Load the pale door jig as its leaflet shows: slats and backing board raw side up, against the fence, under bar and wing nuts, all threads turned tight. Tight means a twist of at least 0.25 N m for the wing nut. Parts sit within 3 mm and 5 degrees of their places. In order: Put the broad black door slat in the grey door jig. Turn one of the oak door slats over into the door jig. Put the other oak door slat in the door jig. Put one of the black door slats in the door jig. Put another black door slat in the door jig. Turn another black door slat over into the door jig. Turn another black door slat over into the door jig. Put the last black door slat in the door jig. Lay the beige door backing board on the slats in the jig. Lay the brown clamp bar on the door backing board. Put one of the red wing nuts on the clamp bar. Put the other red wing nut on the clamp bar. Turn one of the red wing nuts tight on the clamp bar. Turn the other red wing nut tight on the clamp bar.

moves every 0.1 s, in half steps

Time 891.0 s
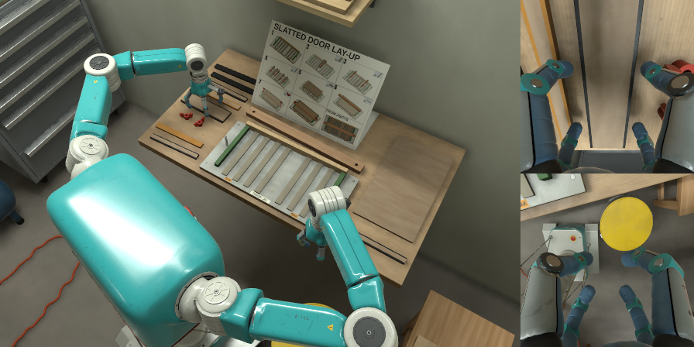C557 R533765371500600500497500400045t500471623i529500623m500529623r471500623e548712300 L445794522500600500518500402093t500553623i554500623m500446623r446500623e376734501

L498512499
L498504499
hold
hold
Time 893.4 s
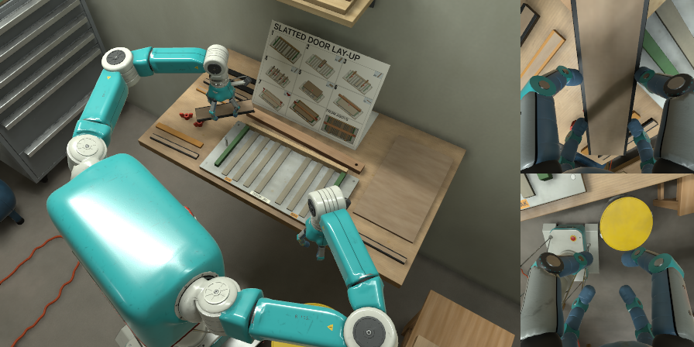C557 R533765371500600500497500400045t500471623i529500623m500529623r471500623e548712300 L465776498500600500583500445075t500546623i542500623m500457623r455500623e395727499

L573484409498434499500t500480496i470501491m499532491r534501490e583488479
L577494405498448499500i470501491m499531491r533501490
L581502402501460498500i470501491m499531491r533501490
L585506397501468498500i470501492m498531491r533501491
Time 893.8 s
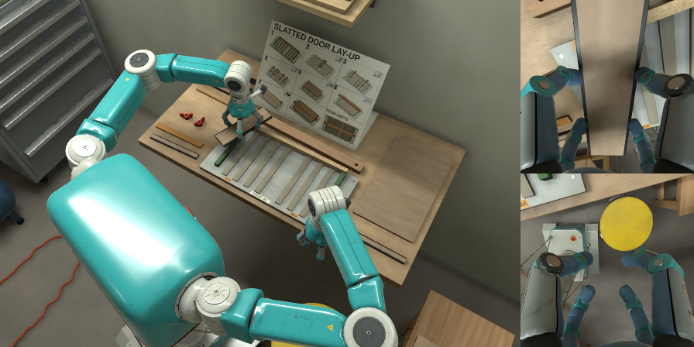C557 R533765371500600500497500400045t500471623i529500623m500529623r471500623e548712300 L484774476500600500599500490075t500546623i542500623m500457623r455500623e414726493

L586508395500472500500i470501492m498531491r533501491
L584510394500474500500i470501492m498531491r533501491
L581512397499476497500i470501491m498531491r533501490
R498498499 L577514407499476497500i470501491m498531491r533501490
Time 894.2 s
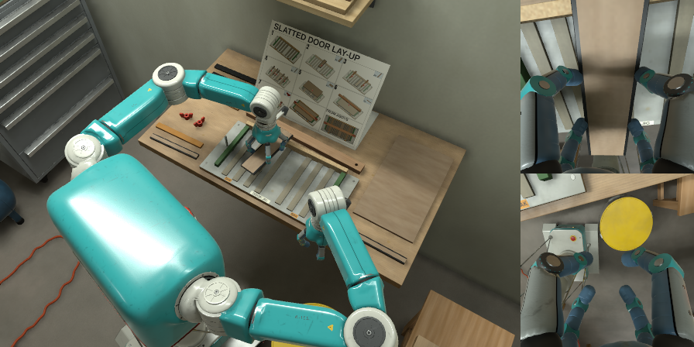C557 R533765371500600500497500400045t500471623i529500623m500529623r471500623e548712300 L503777453500600500600500510075t500546623i542500623m500457623r455500623e435727479

L560524425500480500500i470502491m498531491r533502490
L538536451500488500500i470502492m498531491r533502491
L519538476501494498500i470502492m498531491r533502491
L505530493i470502491m498531491r533502490
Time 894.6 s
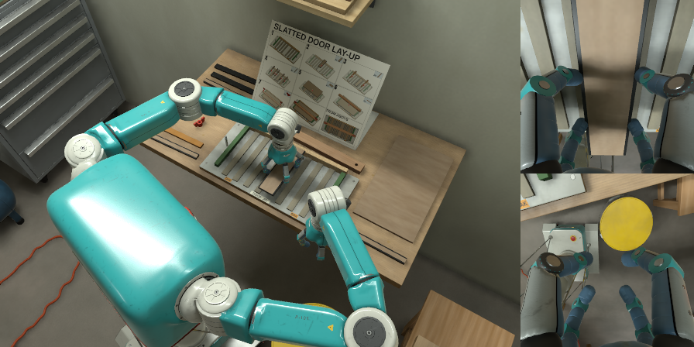C557 R533765371500600500497500400045t500471623i529500623m500529623r471500623e549712300 L512784442499600500598501520075t500546623i542500623m500457623r455500623e445730468

L499516497i470502491m498531491r533502490
L498504499i470502491m498531491r533502490
Li470502492m498531491r533502491
Li470502492m497531491r533502491
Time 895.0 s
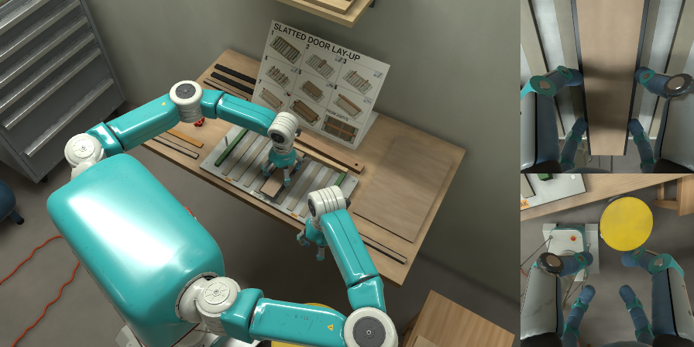C557 R533765371500600500497500400045t500471623i529500623m500529623r471500623e549712300 L512787442500600500598500521075t500546623i542500623m500457623r455500623e445732468

Li470502491m497531491r533502490
Li470502491m497531491r533502490
Li470502491m497531491r533502490
Li470502491m497531491r533502490
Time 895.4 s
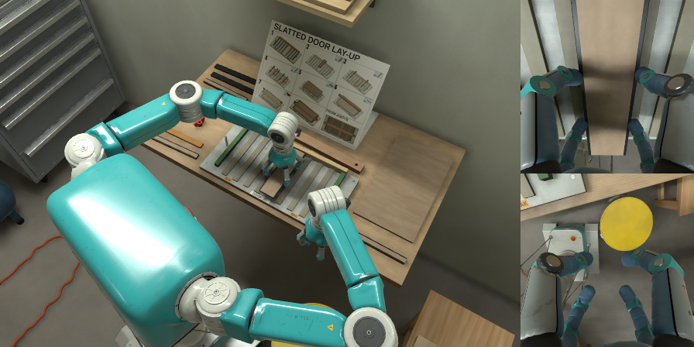C557 R533765371500600500497500400045t500471623i529500623m500529623r471500623e548712300 L512787442500600500598500520075t500546623i542500623m500457623r455500623e445732468

L496496498i470502491m497531491r533502490
Li470502491m497531491r533502490
L498496499i470502491m497531491r533502490
Li470503491m497531491r533503490
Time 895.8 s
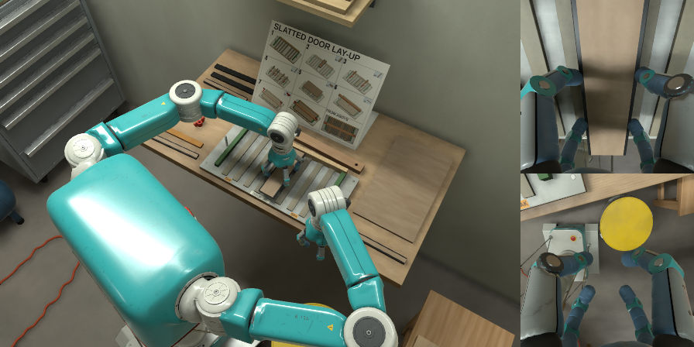C557 R533765371500600500497500400045t500471623i529500623m500529623r471500623e548712300 L512787442500600500598500520075t500546623i542500623m500457623r455500623e445732468

Li470503491m497531491r533503490
L500500500i470503491m497531491r533503490
L501506503i470503491m497531491r533503490
L503514503500498500500i470503491m497531491r533503490
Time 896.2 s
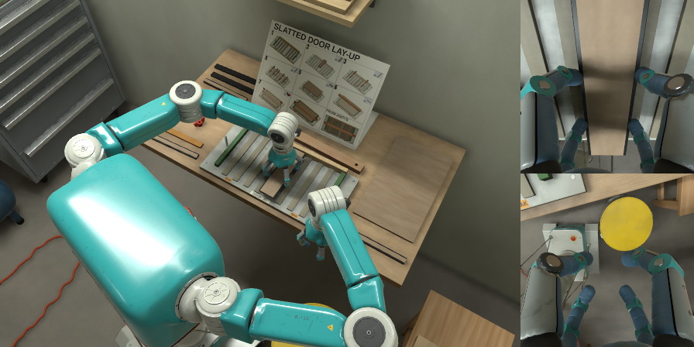C557 R533765371500600500497500400045t500471623i529500623m500529623r471500623e548712300 L512787442500600500598500520075t500546623i542500623m500457623r455500623e445732468

L502516505i470503491m497531491r533503490
L502514505i470503491m496531491r533503490
L502512505i470503491m496531491r533503490
L504506506i470503491m496531491r533503490
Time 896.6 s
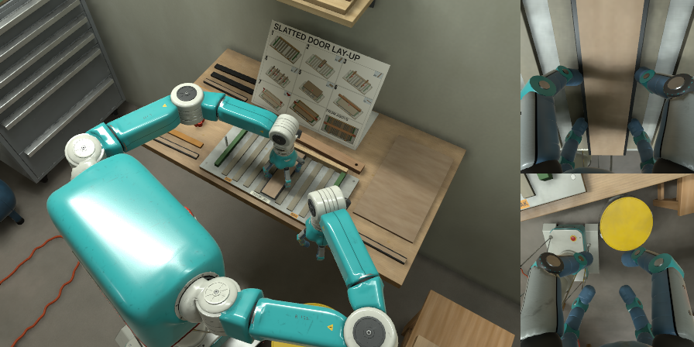C557 R533765371500600500497500400045t500471623i529500623m500529623r471500623e548712300 L513791444500600500598500521075t500546623i542500623m500457623r455500623e445734468

L504500506i470503491m496531491r533503490
L502498505i471503491m496531491r533503490
L501498503i471503491m496531491r533503490
Li471503491m496531491r533503490
Li471503491m496531491r533503490
Li471503492m496531491r533503490
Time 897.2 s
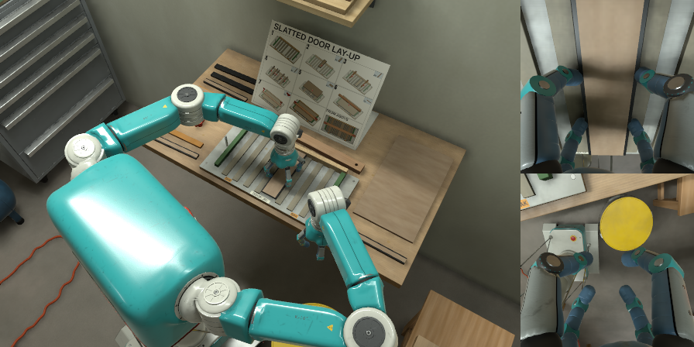C557 R533765371500600500497500400045t500471623i529500623m500529623r471500623e548712300 L514792444500600500598500521075t500546623i542500623m500457623r455500623e445734467

Li471503492m496531491r533503490
L501500503t500485498i478502495m497524495r526502494
L500498504t500495499i492501499m499508499r509501499
Lt500501500i501500500m500499500r499500500
Lt500502500i502500500m500498500r498500500
L498496504t500503500i503500500m500497500r498500500
Lt500504500i504500500m500497500r497500500
L497494501t500507500i510500500m500491500r493500500
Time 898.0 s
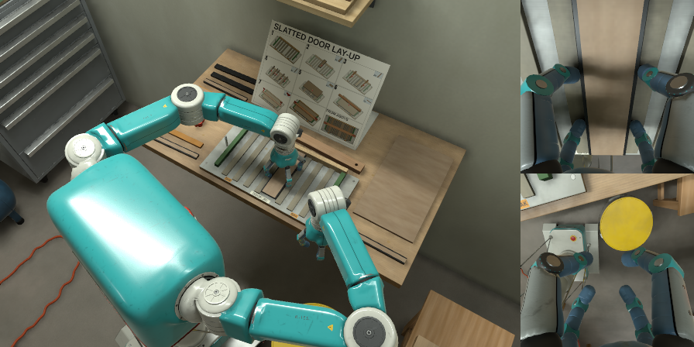C557 R533765371500600500497500400045t500471623i529500623m500529623r471500623e548712300 L514792445500600500598500521083t500550623i546500623m500453623r451500623e445734468

L496492500t500505500m500492500r494500500
L494492504t500502500i506500500m500495500r497500500
L494490504t500499500i502500500
L494486504
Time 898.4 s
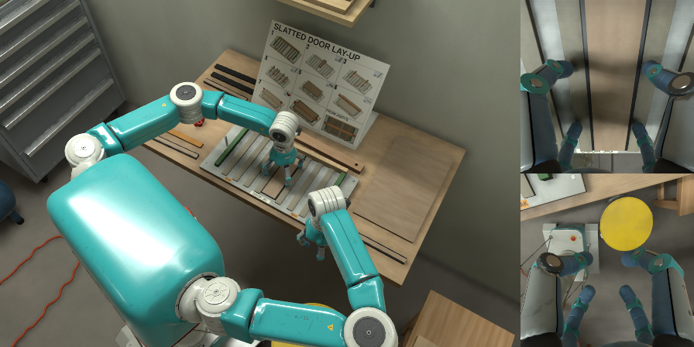C557 R533765371500600500497500400045t500471623i529500623m500529623r471500623e548712300 L513791446500600500598500521094t500554623i554500623m500446623r446500623e444734469

L496468500
L498450499
L498448499
L498458499
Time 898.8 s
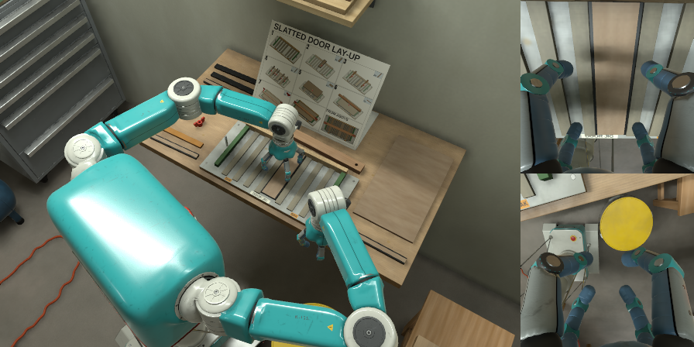C557 R533765371500600500497500400045t500471623i529500623m500529623r471500623e548712300 L513782446500600500598500521094t500554623i554500623m500446623r446500623e444729469

L499476497
hold
L498496499
hold
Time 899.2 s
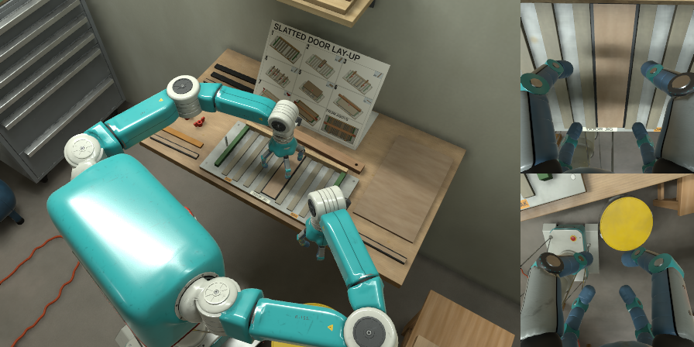C557 R533765371500600500497500400045t500471623i529500623m500529623r471500623e548712300 L513779446500600500598500521094t500554623i554500623m500446623r446500623e444728469

L496496500500502500500t500495500i495500500m500505500r505500500
L482494507500510500500t500487500i487500500m500513500r513500500
L460492518500522500500
L429488533500540500500i488500500m500512500r512500500
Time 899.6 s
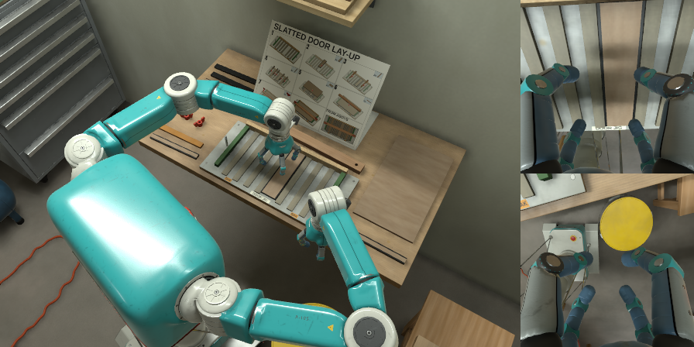C557 R533765371500600500497500400045t500471623i529500623m500529623r471500623e548712300 L509779448500600500599500513074t500543623i545500623m500456623r456500623e441727473

L404484546500556500500t500497500i488500500m500512500r512500500
L388480554500564500500t500491500i488500500m500512500r512500500
L383480557499568502500t500489500i495500500m500505500r505500500
L383480555501568503500t500493500i495500500m500505500r505500500
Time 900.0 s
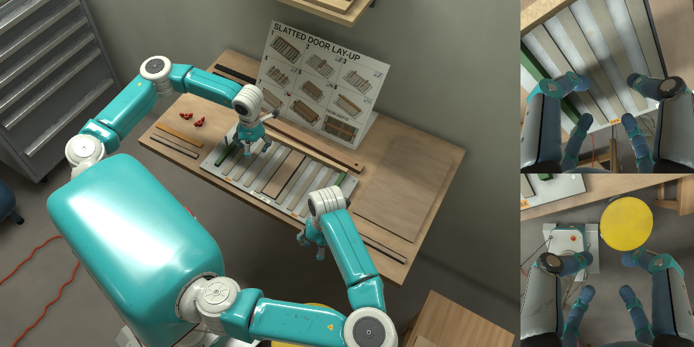C557 R533765371500600500497500400045t500471623i529500623m500529623r471500623e549712300 L486775460500600500595500468053t500534623i533500623m500468623r468500623e420726490

L381482556501568503500t500495500
L383490557500568500500t500492498i486500496m500514496r514500496
L383500555500568500500t500498500i498500500m500501500r501500500
L385510556501568503500
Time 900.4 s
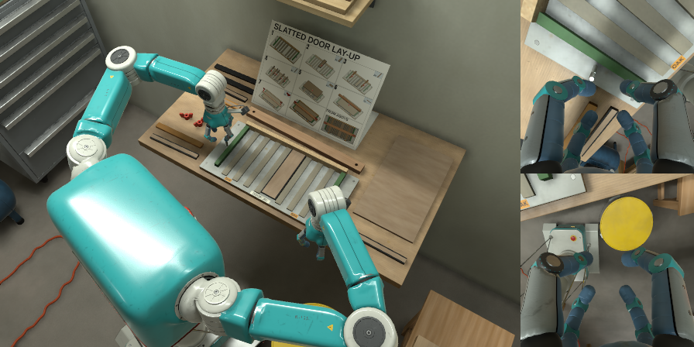C557 R533765371500600500497500400045t500471623i529500623m500529623r471500623e549712300 L460774472501600500566500425038t500527622i525500621m500476621r476500621e393725500

L390520553501564503500i505500502
L404528546499556502500
L422530536500546500500
L451526523500528500500
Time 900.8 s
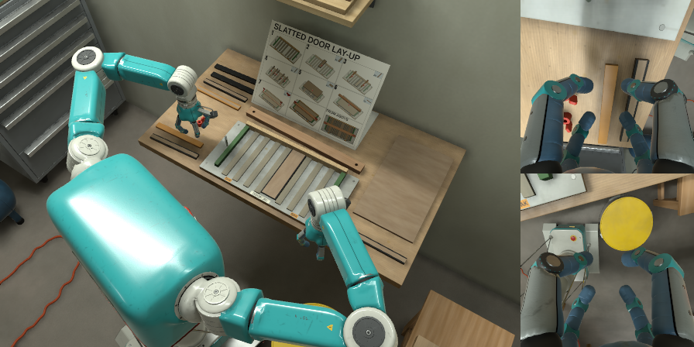C557 R533765371500600500497500400045t500471623i529500623m500529623r471500623e549712300 L440780482501600500530500405045t500529623i529500623m500471623r471500623e369726500

L478518510499514502500
L495510502
hold
L498498499
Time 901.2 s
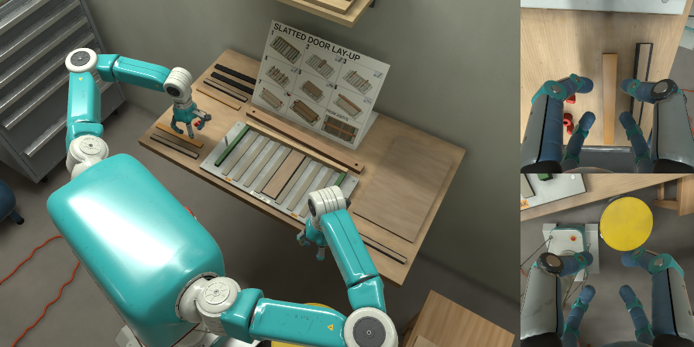C557 R533765371500600500497500400045t500471623i529500623m500529623r471500623e549712300 L437783483500600499524499403045t500529623i529500623m500471623r471500623e366726499

hold
L500498500
L499508497
L499520497503500499500
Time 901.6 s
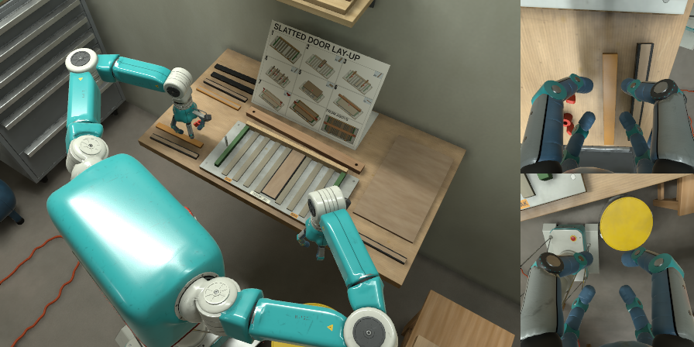C557 R533765371500600500497500400045t500471623i529500623m500529623r471500623e548712300 L437784483500600500524500403045t500529623i529500623m500471623r471500623e366727499

L497536497
L498546495
L499546497
L499540497
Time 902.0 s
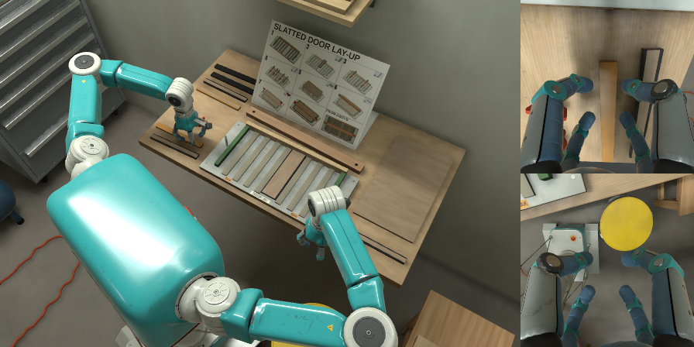C557 R533765371500600500497500400045t500471623i529500623m500529623r471500623e548712300 L437792483500600500524500403045t500529623i529500623m500471623r471500623e366731499

L498526499
L498512499
L500504500
hold
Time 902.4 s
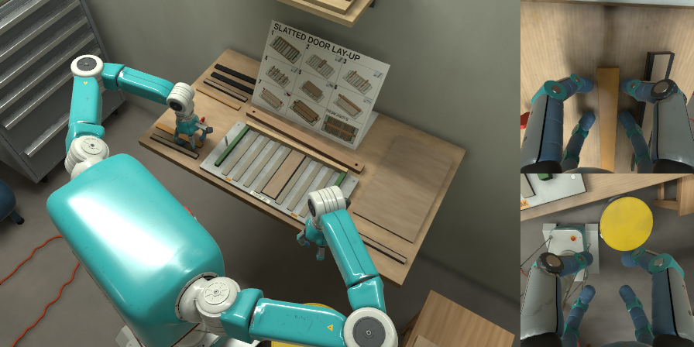C557 R533765371500600500497500400045t500471623i529500623m500529623r471500623e548712300 L437797483500600501524500403045t500529623i529500623m500471623r470500623e367733500

hold
Rt500498500i502500500m500502500r498500500 Lt500496500i495500500m500504500r504500500
Lt500489500i489500500m500511500r511500500
Lt500487495i480500492m500519493r519500493
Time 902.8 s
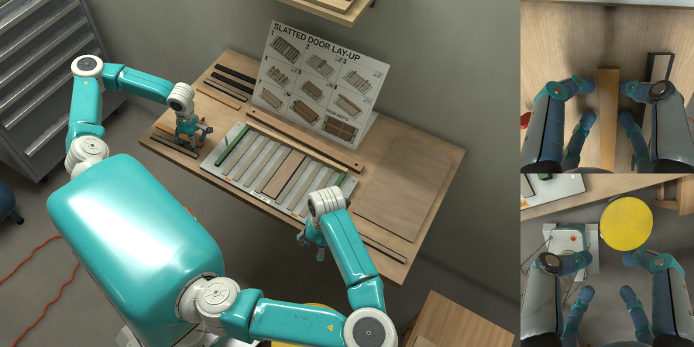C557 R533765371500600500497500400048t500469623i531500623m500531623r469500623e548712300 L437797483500600501524500403037t500525623i526500623m500474623r473500623e367733500

Lt500474486i463500477m500536478r537500478
L498498499t500468476i456500461m500542462r542500463
R498496499502500501500 L499488497t500470478i459500464m500540466r541500466
R498496504505500504500 L499474497i459500465r540500467
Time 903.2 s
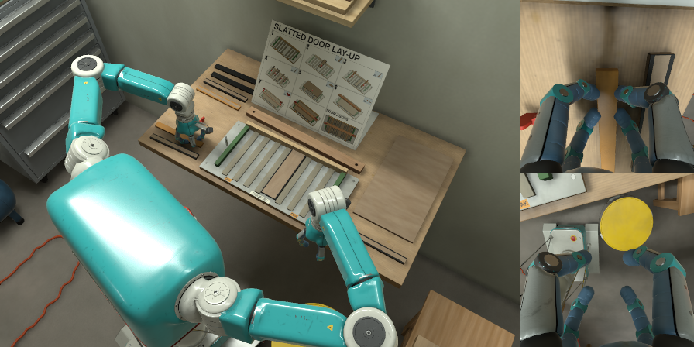C557 R533765371500600500497500400049t500469623i531500623m500531623r469500623e548712300 L437797483500600500524500403025t500519621i519500621m500481621r480500621e367733500

R495494513516500513500 L498452499t500471480
R492490525528500527500 L501432498r538500468
R488488534542500540500 L510422491496492498500e508466501
R485488546555500549500 L527420483491482496500e522468500
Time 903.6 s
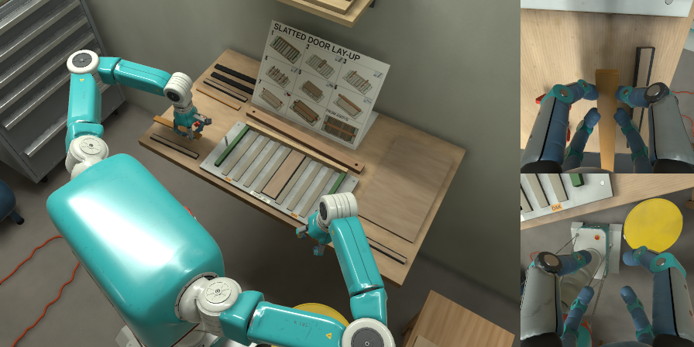C557 R531763377481596520495519402049t500469623i531500623m500531623r469500623e547714294 L437784482501600500526499404024t500519620i519500621m500481621r481500620e367727499

R482486553560500554500 L552422470483468493500e540476504
R478486558558500553500 L574428458476456490500
R466486570557500550500 L586430452471448486500
R453486584553502549500 L589432449468444484500
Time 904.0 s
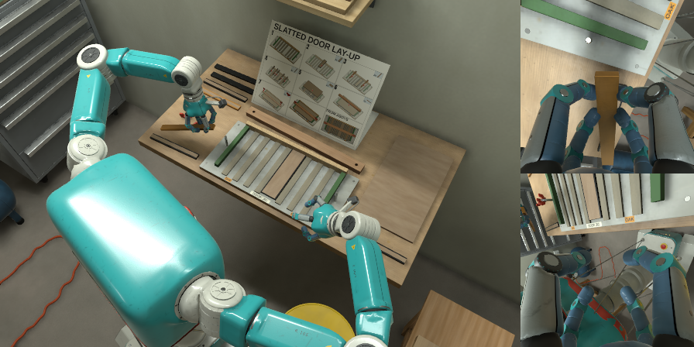C557 R524759391448565555480554418049t500469623i531500623m500531623r469500623e547721289 L453768474511598485554482418024t500519620i519500621m500481621r481500620e377724500

R442484595548502544500 L589444449457444484500
R435486603546500541500 L594458448443446480500
R430486603544500540500 L594474448431450477500
R434486594541502537500 L591484450422454473500
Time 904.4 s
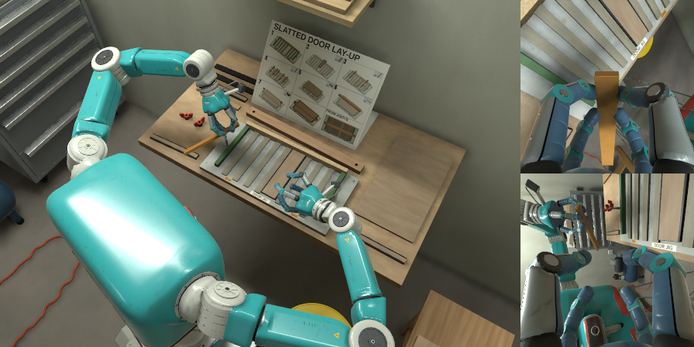C557 R511755413433523571459569440049t500469623i531500623m500531623r469500623e551742303 L474759462534583457575448460024t500519620i519500621m500481621r481500620e386729501

R448488571531502529500 L591488450417460471500
R468492545520500519500 L589490449413470470500
R482496521 L586492450414480468500
R493498506504500502500 L580494456419486466500
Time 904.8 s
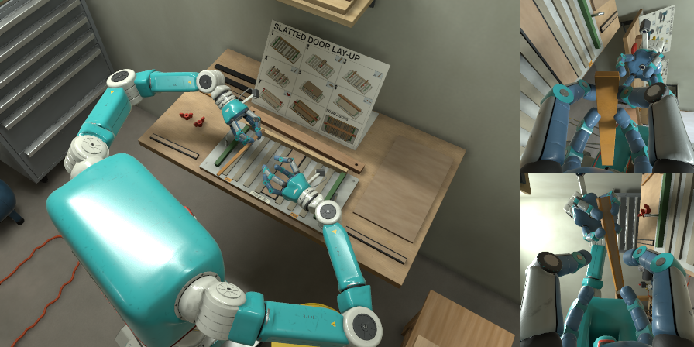C557 R504753424432501573448570451049t500469623i531500623m500531623r469500623e550758314 L492756451559542431567427513024t500519620i519500621m500481621r481500620e392751498

L560494467437490473500
L537496479460492483500
R497496497500500500500 L516496487481496490500
hold
